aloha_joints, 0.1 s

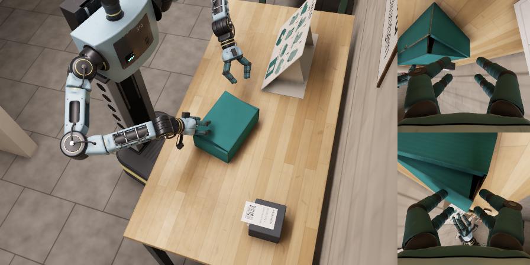R joints 51 57 -66 114 89 -46 -144, 463 -69 917, 21 70 -68, -95 -1 -31, 54, tips 18 -35 131, 19 35 130, -19 27 130, -19 -27 130. L joints 60 81 -76 133 51 -38 -55, 479 191 952, 63 -41 -66, 53 85 -1, 44, tips 18 30 131, 19 -30 131, -19 -30 131, -19 30 131. Torso joints 688. Base. Camera 1019 -665 2119, -38 39 -84, 81 58 -10
[1.042, 1.413, -1.319, 2.329, 0.881, -0.658, -0.962, 0.39, 0.018, 0.030, 0.131, 0.019, -0.030, 0.131, -0.019, -0.030, 0.131, -0.019, 0.030, 0.131, 0.898, 0.995, -1.151, 1.997, 1.545, -0.803, -2.505, 0.48, 0.018, -0.035, 0.131, 0.019, 0.035, 0.130, -0.019, 0.027, 0.130, -0.019, -0.027, 0.130, 0.688, 0.000, 0.000, 0.000]

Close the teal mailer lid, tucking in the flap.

[1.042, 1.412, -1.319, 2.329, 0.881, -0.659, -0.962, 0.39, 0.018, 0.030, 0.131, 0.019, -0.030, 0.131, -0.019, -0.030, 0.131, -0.019, 0.030, 0.131, 0.934, 0.918, -1.145, 1.864, 1.713, -0.972, -2.491, 0.53, 0.018, -0.039, 0.131, 0.019, 0.037, 0.130, -0.019, 0.031, 0.130, -0.019, -0.030, 0.130, 0.688, 0.000, 0.000, 0.000]
